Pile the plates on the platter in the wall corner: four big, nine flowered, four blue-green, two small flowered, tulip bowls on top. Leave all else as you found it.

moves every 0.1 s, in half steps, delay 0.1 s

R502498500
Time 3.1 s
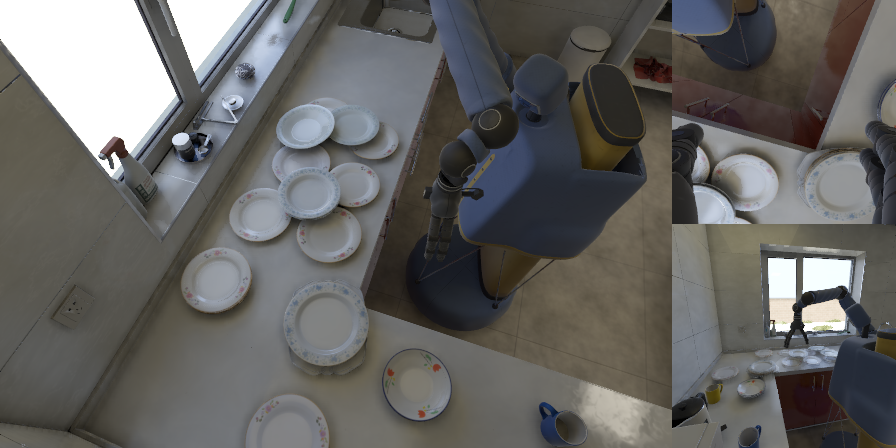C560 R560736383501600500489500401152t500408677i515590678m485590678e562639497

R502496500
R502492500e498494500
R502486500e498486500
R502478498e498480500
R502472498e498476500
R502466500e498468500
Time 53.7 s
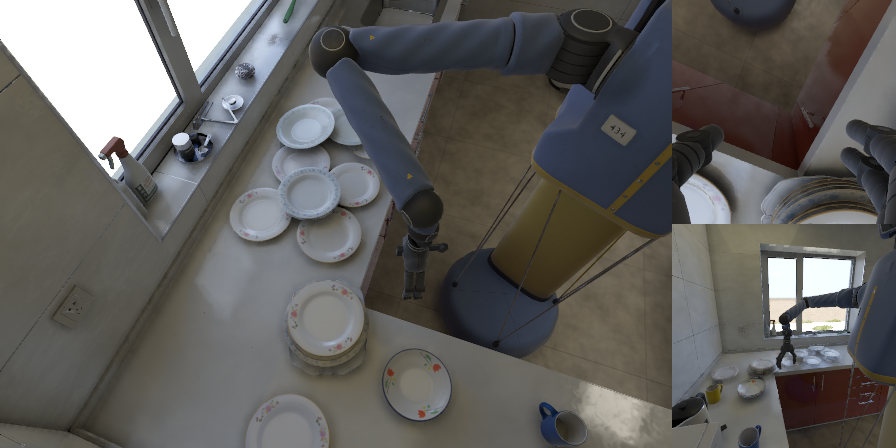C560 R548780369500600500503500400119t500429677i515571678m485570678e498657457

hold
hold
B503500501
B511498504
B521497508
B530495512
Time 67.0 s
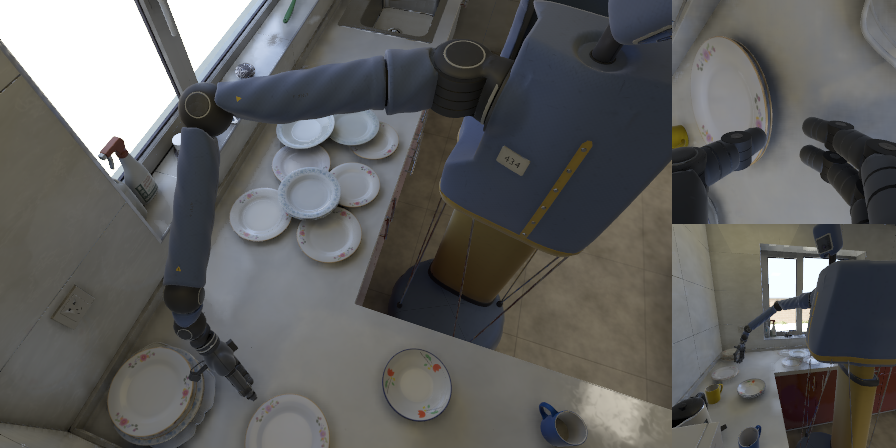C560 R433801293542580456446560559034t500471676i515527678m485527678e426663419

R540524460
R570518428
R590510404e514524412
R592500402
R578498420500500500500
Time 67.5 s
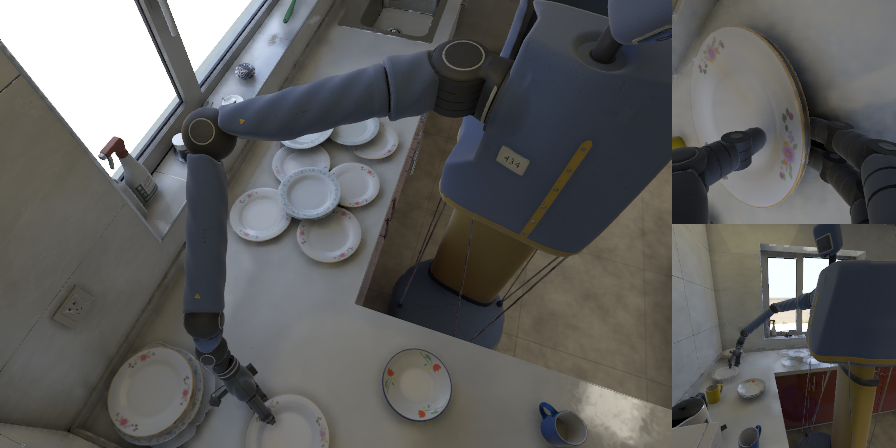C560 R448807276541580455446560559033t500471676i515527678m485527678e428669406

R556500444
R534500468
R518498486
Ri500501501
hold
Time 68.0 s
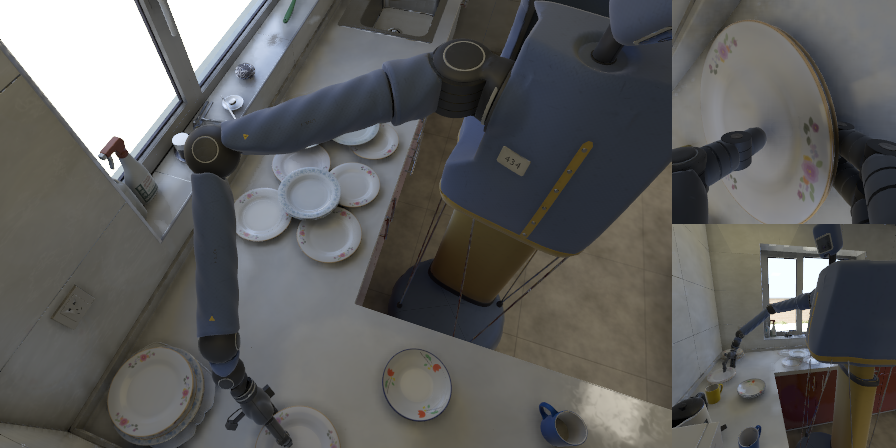C560 R458807266540580456446560559034t500471677i515528678m485528678e430671395

hold
R502498502t500504500
R500498504t500505500
R498498506t500505500
R498500506t500505500
R498502508t500505500i500501500
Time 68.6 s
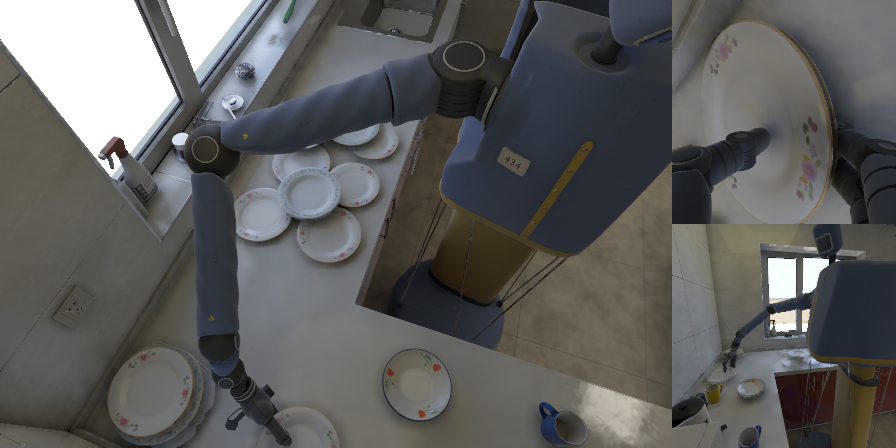C560 R457807266541580455446560559027t500477676i515526678m485527678e430672396

R496502508t500505500
R496500508t500505500
R496498508t500505500
R498498508500500500500t500505500
R500496504496500498500t500505500
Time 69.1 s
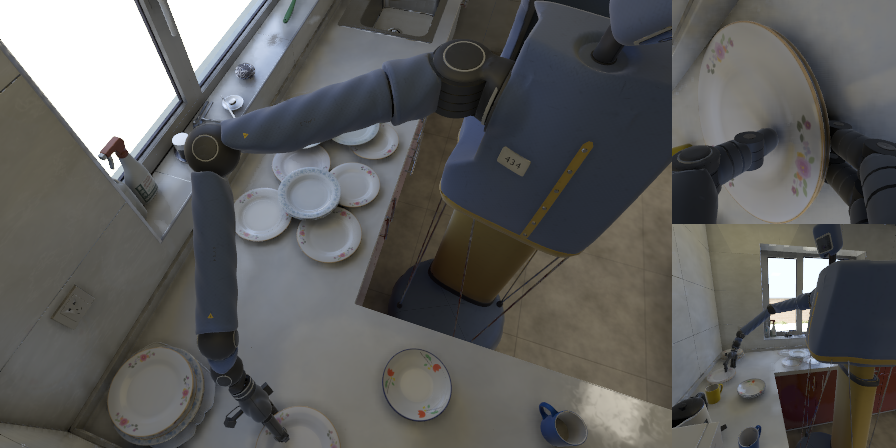C560 R456807267541579455447561559018t500484676i515525677m485525678e430672397

R500490504490500490500t500505500
R498484504484500484500t500505500
R498476506476500480500t500505500
R498470506472500476500t500505497i500494498m500493498
R498464504470500474500t500512493i500485496m500485496
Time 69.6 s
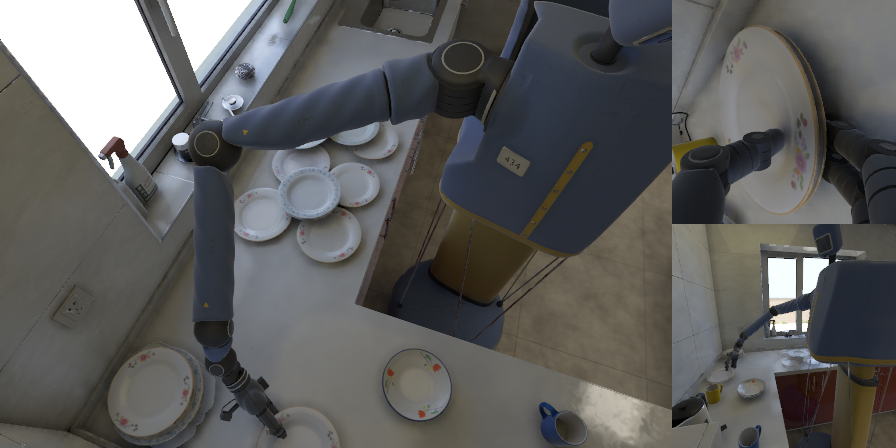C560 R456804268552564444457577548015t500492676i515529678m485529679e429679408

R496460504470500474500t500519488i500478493m500477492
R496460506470500474500t500519489i500479493m500479493
R496458506468500472500t500520488i500480493m500480493
R496456506468500472500t500520488i500482494m500482494
R494452508470502474500t500521487
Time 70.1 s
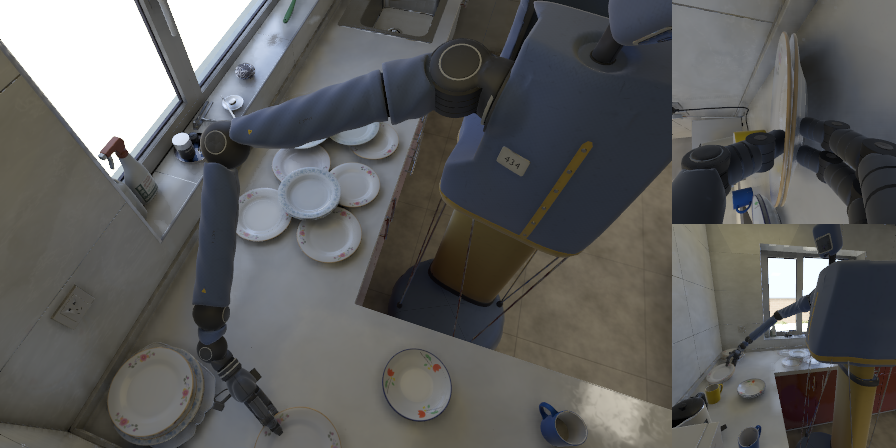C560 R455795269563536432476593527006t500494674i515523677m485522677e430689417

R488434514474502478500t500523486
R482418520480504482500i500482494
R462414526486512488500
R442422534490522494500
R422432540492530496500
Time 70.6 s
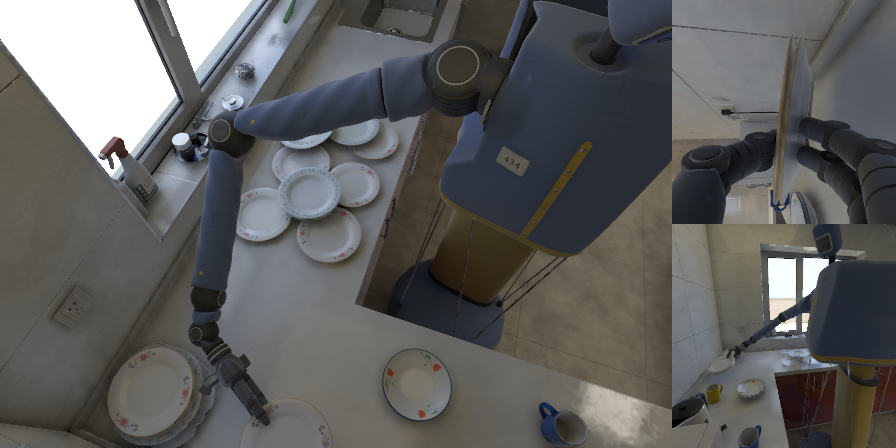C560 R445775275559517421490599513008t500493675i515523677m485523677e431693435

R412444542494536496500e504488582
R408454546496538496500e506488578
R408456548496538498500e508488574
R408464550496540498500t500524485e510492568
R408466552494540498500e510492558
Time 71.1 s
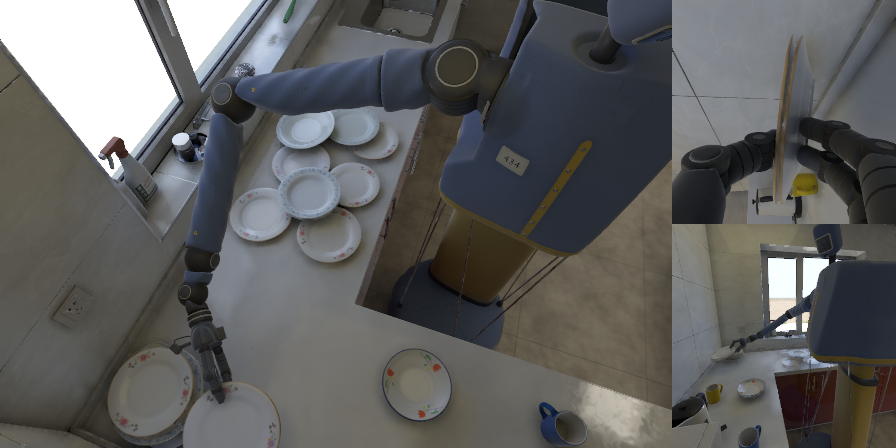C560 R419764287529517406495599516008t500493675i515523677m485523677e432686458

R410474556494540498500
R408478558494540498500
R410484562494540498500
R410488562494540500500m500482494
R414498564496540500500
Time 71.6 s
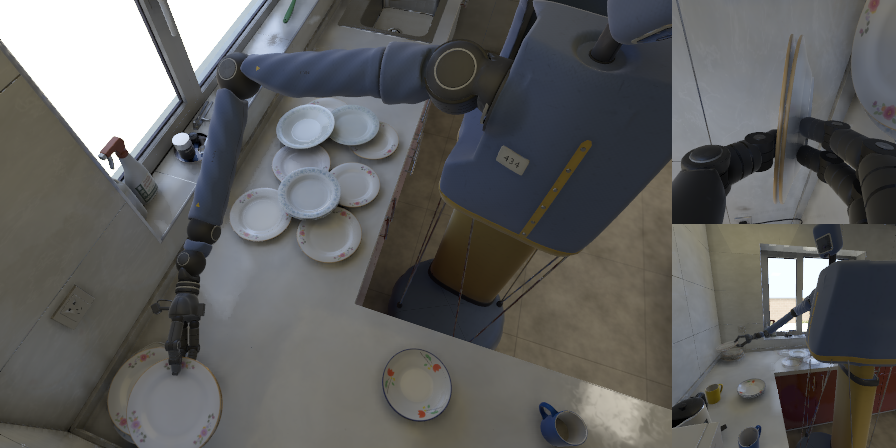C560 R392760303493516401501599516009t500492675i515524677m485523677e435682473

R418502562496538500500t500525485
R438502550494530500500
R460500532494520500500
R482498514496510500500
R498496504496504502500i500482494
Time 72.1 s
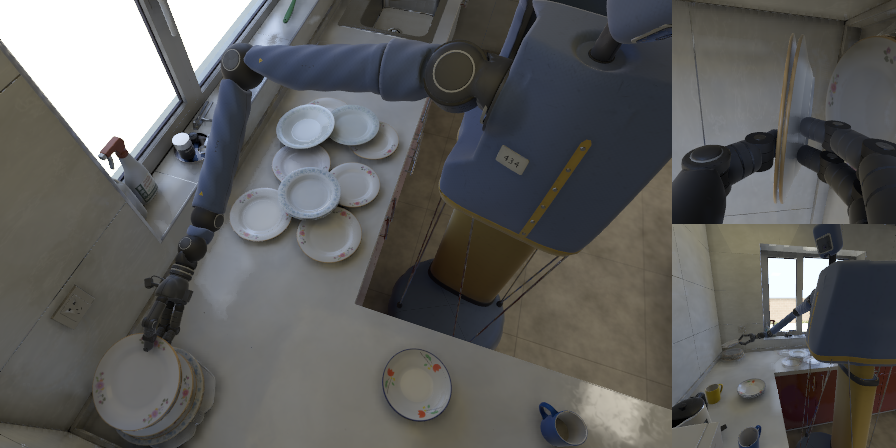C560 R376762315471516406505599515008t500493675i515524677m485524677e437681478

hold
hold
R502492500t500524484
hold
hold
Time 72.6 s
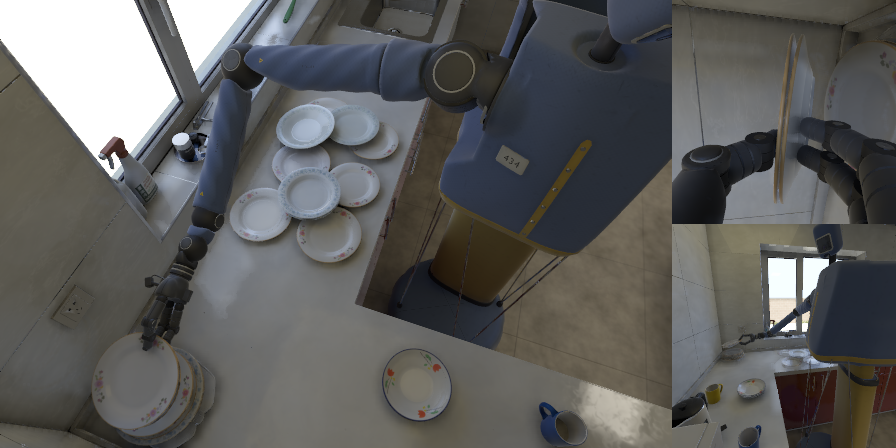C560 R376762315470516406505599515008t500493675i515524677m485524677e437681478

hold
hold
Rt500525484
hold
hold
hold
hold
Ri500482495
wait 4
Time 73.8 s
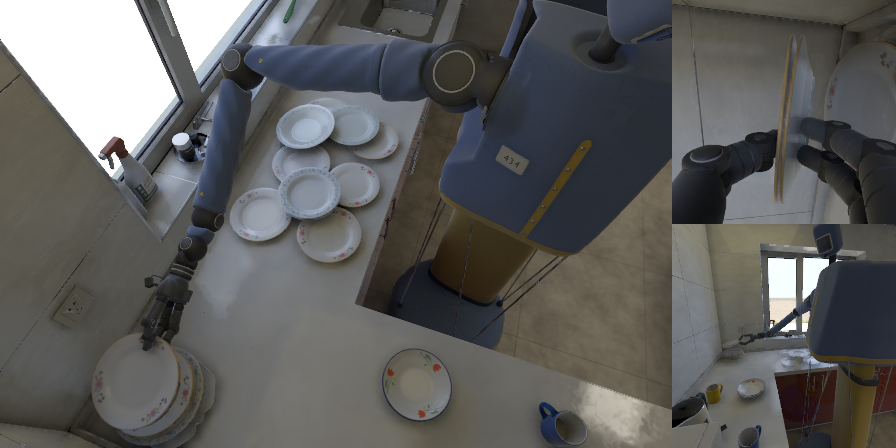C560 R377762315470516406505599515009t500493675i515524677m485524677e437681478

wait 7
Rt500525483
Rm500482494
R502498496
R498514490e494522470
R494534484
R490554482
R494560484498500500500m500481494
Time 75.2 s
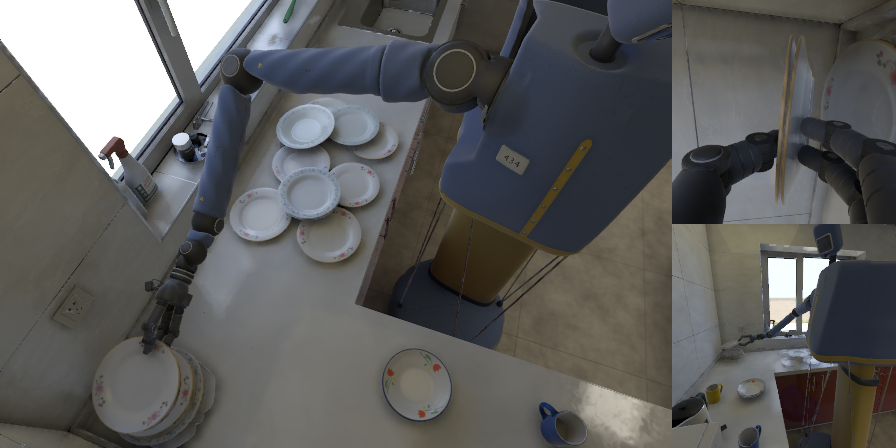C560 R375766312470516406505599515008t500494675i515524677m485524677e436683474

R498546492504502498500
R500526500510502496500i500481494
R504512502520500494500
R504508502528500492500t500523485
R502504502530500490500m500480494
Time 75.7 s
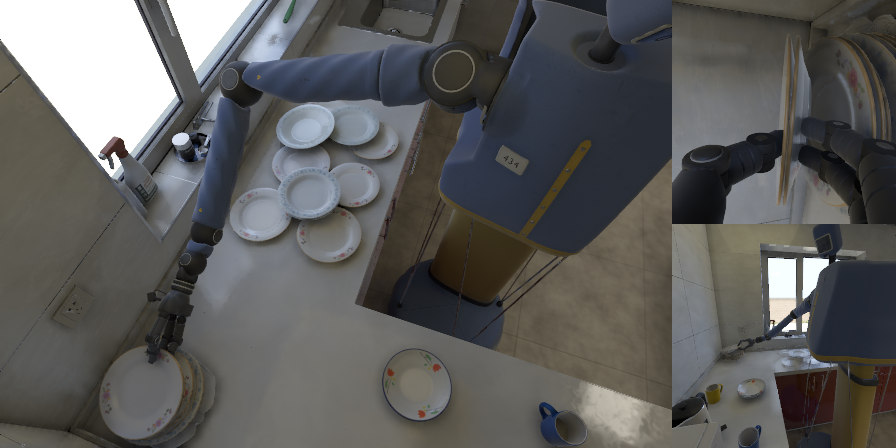C560 R374780310471529409509596528006t500496673i515525678m485525678e435685470

R504506500532500490500t500521487i500480494
R504506500532500490500i500480493m500479493
R502504500534500490500i500479493m500478493
R502504498534500490500t500517489i500478492m500477492
R502504498534500490500t500516490
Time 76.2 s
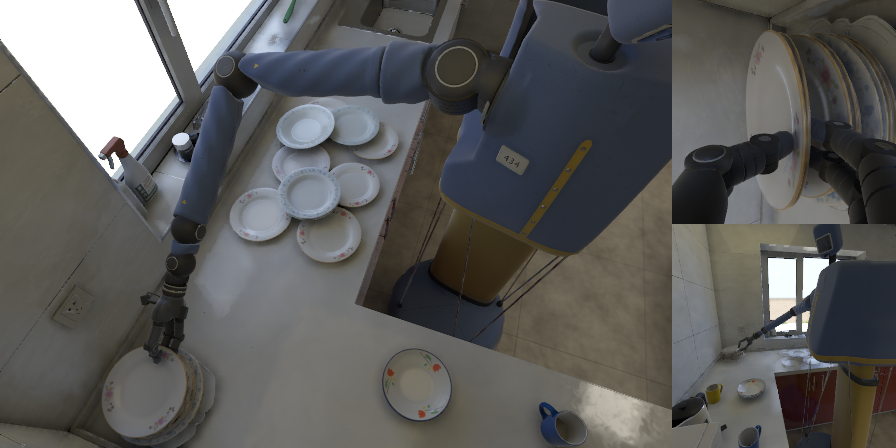C560 R374783310475557422517582554004t500500671i515526678m485526679e432678466

R504506496534500488500
R502506498532500490500t500515491i500477491e484488442
R502504498526500492500t500514492m500476491
R502502500518500494500t500513493
Rm500475490
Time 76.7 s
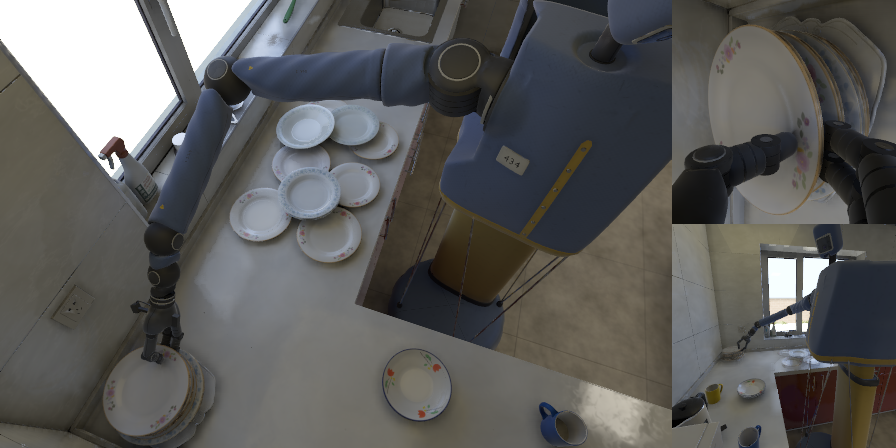C560 R374786310481577440524563574002t500501669i515526679m485526679e429675456

Rt500512494i500476490
Rt500511495
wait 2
Ri500475490
Rt500510496
R502498500
